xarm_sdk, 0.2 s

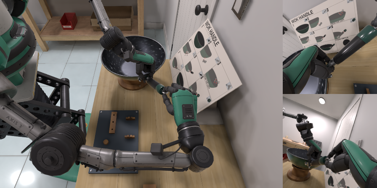R 512 -301 227, -4 86 -51, 28 50 82, 0, tips 15 34 124, 16 55 126, 7 43 75, -10 40 66, -21 39 59. L 499 -154 147, 4 -21 -98, -99 -11 -1, 0, tips 16 -38 122, 16 -54 125, 6 -45 63, -10 -44 55, -22 -42 50. Base. Camera 341 -603 646, 17 60 -78, 96 -29 -1
right.set_servo_cartesian([511.9, -301.4, 227.0, 121.8, -14.8, 173.5])
right.set_gripper_position(0)
right.move_thumb(14.9, 34.3, 124.3)
right.move_index(16.0, 55.4, 126.1)
right.move_middle(6.5, 43.1, 74.5)
right.move_ring(-9.6, 40.5, 66.4)
right.move_little(-21.0, 39.2, 59.4)
left.set_servo_cartesian([499.1, -153.5, 146.8, -179.2, -12.1, -83.7])
left.set_gripper_position(0)
left.move_thumb(16.0, -38.3, 122.5)
left.move_index(16.4, -53.7, 124.6)
left.move_middle(6.1, -45.3, 62.9)
left.move_ring(-10.1, -43.7, 55.3)
left.move_little(-21.9, -41.8, 50.5)
base.move(0.0, 0.0, 0.0)

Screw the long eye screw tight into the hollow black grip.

right.set_servo_cartesian([512.0, -301.5, 226.9, 121.8, -14.8, 173.5])
right.move_thumb(14.9, 38.3, 124.3)
right.move_index(16.8, 50.1, 125.0)
right.move_middle(6.5, 43.1, 74.6)
right.move_ring(-9.7, 40.1, 65.9)
right.move_little(-20.7, 39.2, 59.5)
left.set_servo_cartesian([498.9, -153.8, 146.2, -179.6, -12.2, -83.8])
left.move_thumb(19.0, -69.5, 106.3)
left.move_index(23.0, -23.2, 107.0)
left.move_middle(6.5, -45.2, 62.6)
left.move_ring(-10.2, -43.8, 55.1)
left.move_little(-21.5, -41.8, 50.7)
